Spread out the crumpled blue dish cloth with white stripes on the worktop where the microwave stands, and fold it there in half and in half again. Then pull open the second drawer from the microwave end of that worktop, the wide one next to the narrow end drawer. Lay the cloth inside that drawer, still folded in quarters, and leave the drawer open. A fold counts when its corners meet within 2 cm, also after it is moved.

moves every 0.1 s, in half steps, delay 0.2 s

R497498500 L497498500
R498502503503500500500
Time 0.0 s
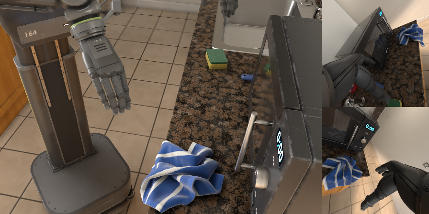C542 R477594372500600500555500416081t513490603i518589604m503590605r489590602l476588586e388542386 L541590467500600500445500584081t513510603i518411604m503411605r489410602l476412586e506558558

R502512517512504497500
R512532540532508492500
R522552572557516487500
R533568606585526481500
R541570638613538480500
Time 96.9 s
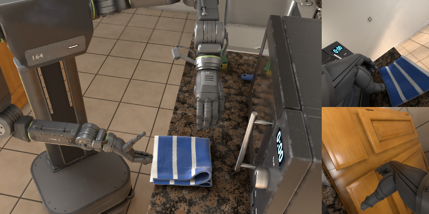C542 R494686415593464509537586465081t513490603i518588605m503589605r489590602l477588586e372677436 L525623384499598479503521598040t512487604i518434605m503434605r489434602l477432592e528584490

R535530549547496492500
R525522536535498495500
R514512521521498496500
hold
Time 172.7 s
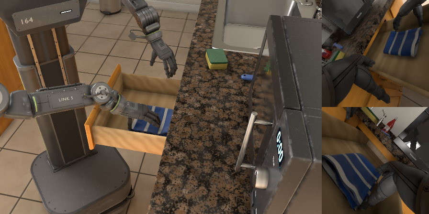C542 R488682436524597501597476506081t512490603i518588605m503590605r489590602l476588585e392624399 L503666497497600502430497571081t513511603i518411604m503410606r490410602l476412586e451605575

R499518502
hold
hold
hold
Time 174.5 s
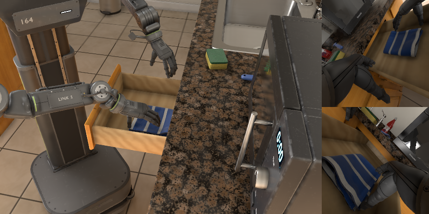C542 R488679436524597501597476506081t513489603i518588605m503590605r489590602l476588585e392623398 L503666497497600502430497571081t513511603i518411604m503410606r490410602l476412586e451605575

R484410482
R477428471500506503500
R467442461502512504500
R457454448501520508500e465468467
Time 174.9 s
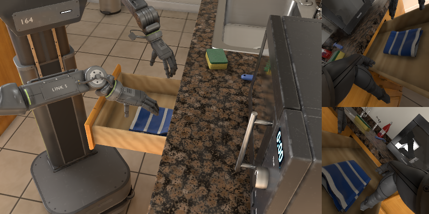C542 R486663434524597500597476505081t513489603i518588605m503590605r489590602l476588585e391614389 L503666497497600502430497571081t513511603i518411604m503410606r490410602l476412586e451605575

R447460435501526511500e456468465
R438470424502534514500e449472467
R433478421502536514500e446476472
R448486438501528511500
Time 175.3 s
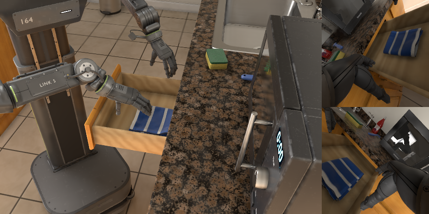C542 R479656424519598499598481492081t513489603i518588605m503590605r489590602l476588585e385610384 L503666497497600502430497571081t513511603i518411604m503410606r490410602l476412586e451605575

hold
hold
R494500495499504502500
hold
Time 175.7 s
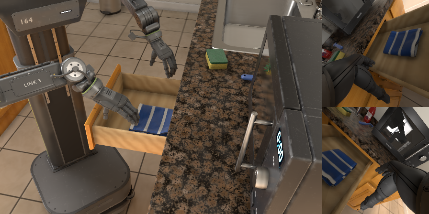C542 R472655416514599497597486481081t513489603i518588605m503590605r489590602l476588585e379608382 L503666496497600502430497571081t513511603i518411604m503410606r490410602l476412586e451605575

hold
hold
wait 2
R499498502
R498498503
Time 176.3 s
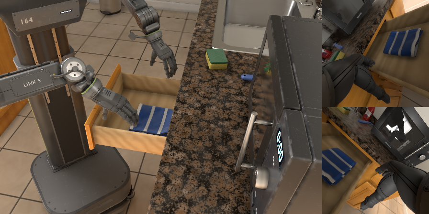C542 R472655416514599497597486480081t513489603i518588605m503590605r489590602l476588585e379608382 L503666496497600502430497571081t513511603i518411604m503410606r490410602l476412586e451605575

hold
hold
R499500502
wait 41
R497494500 L499494502
R497482500e500484500 L499484502e500484500
R497466500e500466500 L499466502e500468500
R497448500e500450500 L497448500e500452500
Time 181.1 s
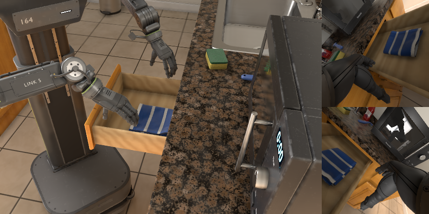C542 R472655416514599497597486480081t513489603i518588605m503590605r489590602l476588585e379608382 L503666497497600502430497571081t513511603i518411604m503410606r490410602l476412586e451605575

R497434500e500440497 L497434500e500440503
R497430500e500438497 L497430500e500438503
R497434500e501440498 L497434500e502440501
R499440502e500444500 L497440500e500442500
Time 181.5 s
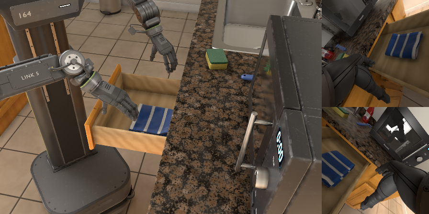C542 R472647416514599497597486480081t513489603i518588605m503590605r489590602l476588585e379599382 L503658497497600502430497571081t513511603i518411604m503410606r490410602l476412586e451596576

R499442502e500442500 L497442500e500442500
R499442502e500442500 L499442502e500442500
R497442500e500442500 L499442502e500444500
R497444500e500446500 L499446502e500446500
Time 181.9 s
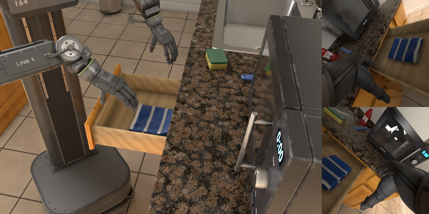C542 R472638416514599497597486480081t513489603i518588605m503590605r489590602l476588585e380593382 L503650497497600502430497571081t513511603i518411604m503410606r490410602l476412586e451589576

R497452500e499450502 L497452500e500450497
R497464500e499458504 L497464500e498458496
hold
hold
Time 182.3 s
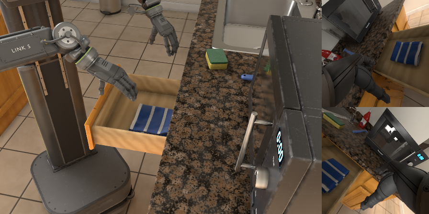C542 R472629416514599497597486480081t513489603i518588605m503590605r489590602l476588585e379582382 L503640497497600502430497571081t513511603i518411604m503410606r490410602l476412586e451579576

hold
R499498502
hold
hold
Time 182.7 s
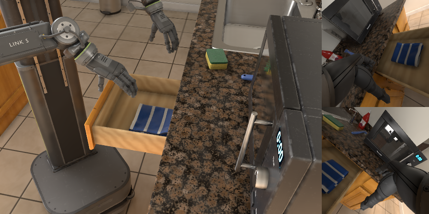C542 R472627416514599497597486480081t513489603i518588605m503590605r489590602l476588585e379581382 L503639497497600502430497571081t513511603i518411604m503410606r490410602l476412586e450577575

hold
hold
hold
hold
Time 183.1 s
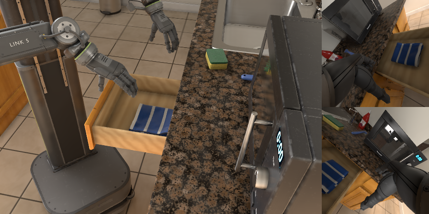C542 R472627416514599497597486480081t513489603i518588605m503590605r489590602l476588585e379581382 L503639497497600502430497571081t513511603i518411604m503410606r490410602l476412586e450577575

hold
hold
hold
hold
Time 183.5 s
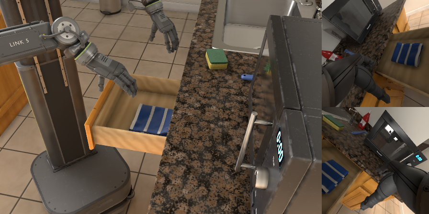C542 R472627416514599497597486480081t513489603i518588605m503590605r489590602l476588585e379581382 L503639497497600502430497571081t513511603i518411604m503410606r490410602l476412586e450577575

done
